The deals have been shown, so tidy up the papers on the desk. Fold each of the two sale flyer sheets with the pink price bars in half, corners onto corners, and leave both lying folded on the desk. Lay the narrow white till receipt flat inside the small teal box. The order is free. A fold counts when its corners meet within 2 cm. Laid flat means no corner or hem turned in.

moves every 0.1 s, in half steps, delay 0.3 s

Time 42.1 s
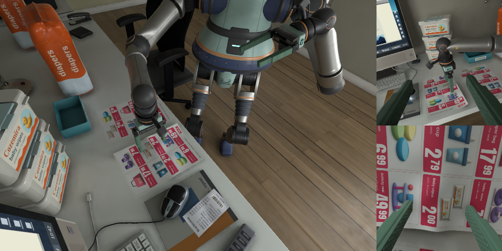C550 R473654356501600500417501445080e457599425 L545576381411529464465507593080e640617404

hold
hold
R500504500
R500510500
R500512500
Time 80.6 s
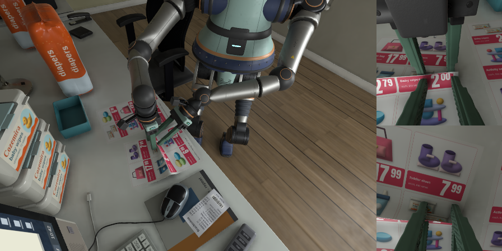C550 R472658359500600499452501588035e457606429 L474655363429559462453499588035e586608398

R501464493500478500500 L572440513500498500500
R507486493500466500503 L582446503500494500500
R510494490500462500500 L592456491501488499500e581484482
R510498490500462500504 L598464482501484499500e581484488
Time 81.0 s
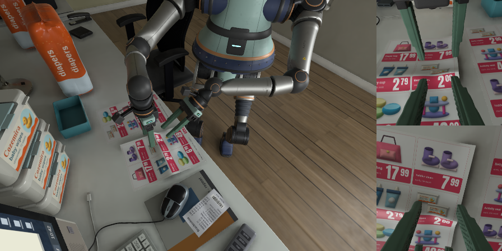C550 R470648358500600499448501586052e456602427 L485645366429559462453499588035e597607393

R511498492500462500500 L599468478501482499500e581486493
R511498492500462500504 L599468475501482499500e581486499
R510500490500460500500 L602468475501484499500e582480503
R510498490500460500504 L602468475501484499500
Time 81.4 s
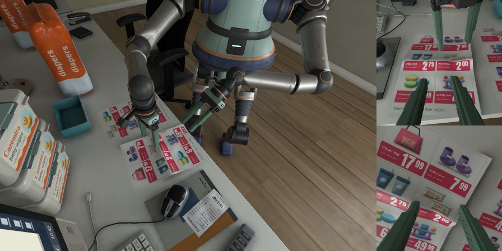C550 R472647356500600499429501570059e457600425 L502636365432559457446499584035e614604390

R510498493500462500500 L601468477501482499500
R510498493500462500503 L601468477500482497500
R510498490500462500500 L601468477500482497500e576472520
R510498490500462500504 L603468477500482500500e579464526
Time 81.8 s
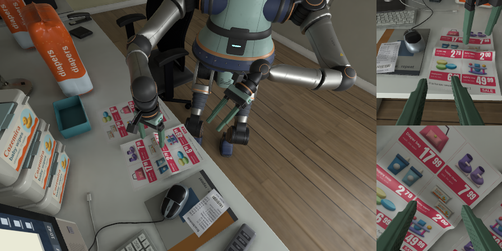C550 R474646354501600500411501546067e458598423 L524629360438560449436499577035e632600390

R510498493500462500500 L602470478501484499500
R509498492500462500504 L601468477501484499500
R510500490500462500500 L601468477501482499500
R510502490500462500500 L593470478501484499500
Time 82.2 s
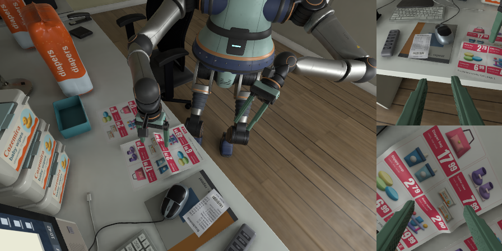C550 R477646352501600500401501516074e460596421 L549621354447561441425499566035e649594395

R509506492500462500500 L581474482499486499500
R504510493500462500500 L558482488499490499500
R504516493500462500500 L525492494
R504518493500464500500
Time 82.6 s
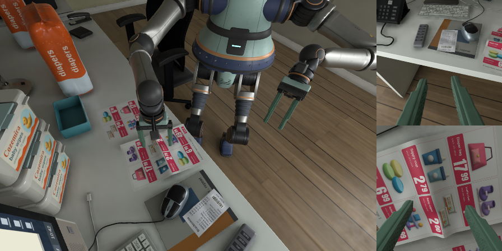C550 R479646350501600500401501487078e461594419 L569615350455562436418500557035e664587404

R503516494500468500500
R501510496500478500500 L500500500
R501506499
hold
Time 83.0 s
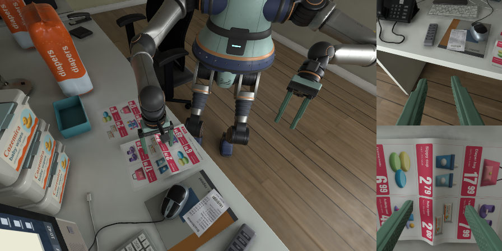C550 R480649349501600501408501460078e463594418 L575613348457562434416500555035e669585408

hold
hold
R499502501
R501506501
R503510503
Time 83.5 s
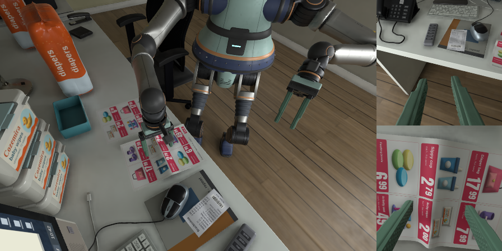C550 R480651349500600501411501454078e464594418 L575613348457562434416500555035e669585408

R506512503
R504510504497502500500
R506510503
R503512503
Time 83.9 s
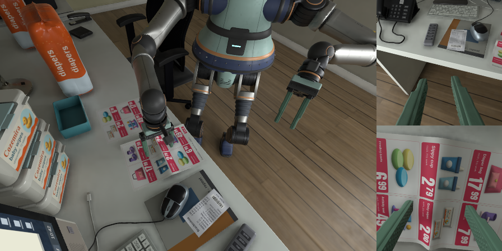C550 R481652349500600501411501454078e464595418 L575613348457562434416500555035e669585408

R504512501
R504510501
R504510501500502500500
R503510503
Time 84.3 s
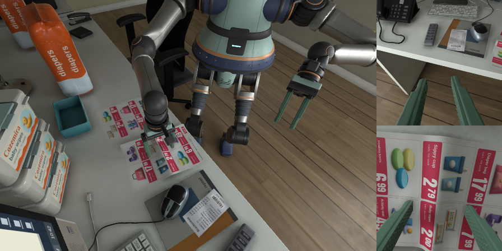C550 R481655350501600500411500455078e463596419 L575613348457562434416500555035e668585408

R501510501
R500508500
R500510500
R500510500
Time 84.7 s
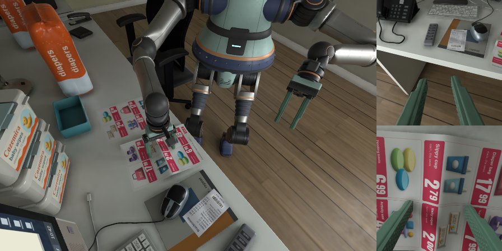C550 R482657350501600500410500456078e463597419 L575613348457562434416500555035e668585408

R500510500
R500500500
hold
hold
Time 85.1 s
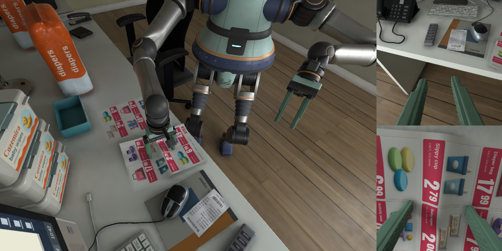C550 R482658350501600499410500456078e464598420 L575613349457561434416500555035e668585408

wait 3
R499502501
R499504501
hold
R500504500
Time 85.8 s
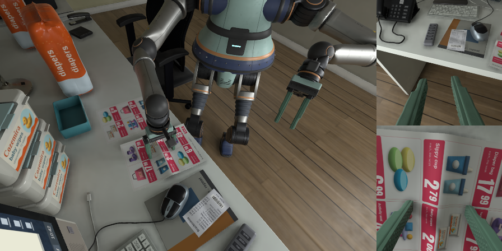C550 R482658350501600500410500456078e464598420 L575613348457562434416500555035e669585408

hold
hold
hold
hold
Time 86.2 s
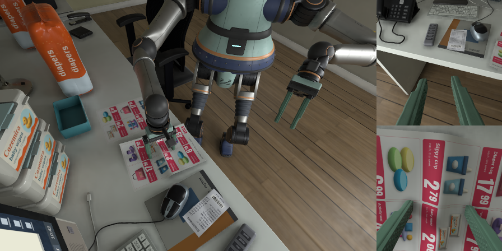C550 R482658350501600500410500456078e464598420 L575613349457562434416500555035e669585408

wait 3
R500500500
hold
hold
R500504500
hold
hold
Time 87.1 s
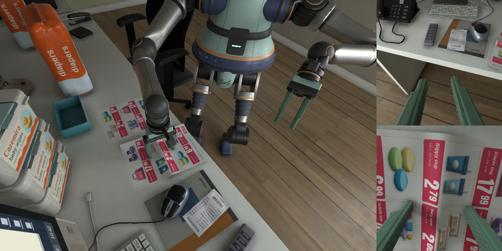C550 R482658350501600500410500456078e464598420 L575613348457562434416500555035e668585408

hold
hold
hold
hold
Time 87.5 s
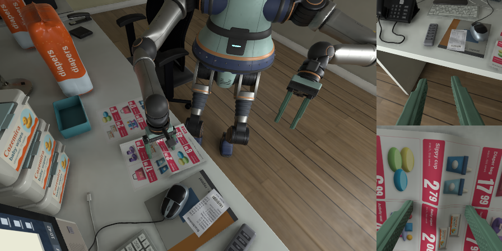C550 R482658350501600500410500456078e464598420 L575613349457562434416500555035e668585408

hold
R500504500500500500496
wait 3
R500504500500500500493
hold
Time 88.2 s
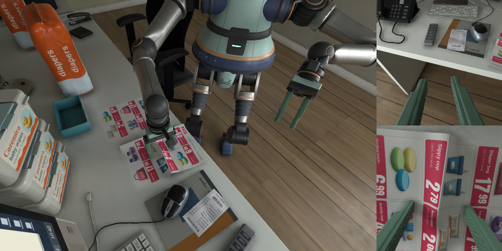C550 R482658350501600500410500456074e464598420 L575613349457562434416500555035e669585408

hold
hold
hold
hold
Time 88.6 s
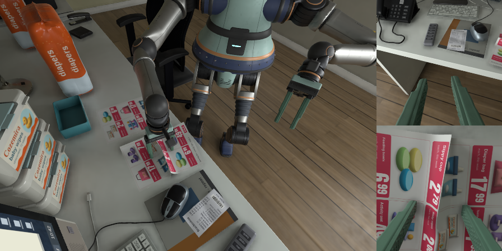C550 R482658350501600499410500456068e464598420 L575613349457562434416500555035e669585408

R500504500500500500494
hold
hold
hold
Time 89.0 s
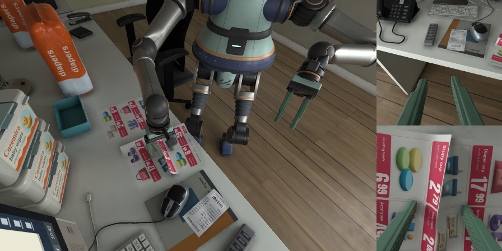C550 R482658350501600499410500456068e464598420 L575613349457562434416500555035e669585408

R500504500500500500493
hold
hold
hold
